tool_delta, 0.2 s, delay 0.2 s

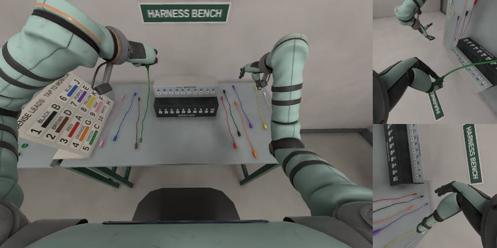R 274 319 468, 34 92 22, -53 -1 85, 81, tips 13 -10 103, 18 89 104, 3 90 105. L -120 190 371, -23 62 75, -96 0 -29, 1, tips 12 -30 104, 13 -50 105, 5 -38 53. Base. Head 0 51. Camera 631, 0 80 60, 100 0 0

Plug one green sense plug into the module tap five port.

R500500500500500500500t500500500i500500500 L476500481508495506499t502487496i502512495m500500500 B500500500 E501500
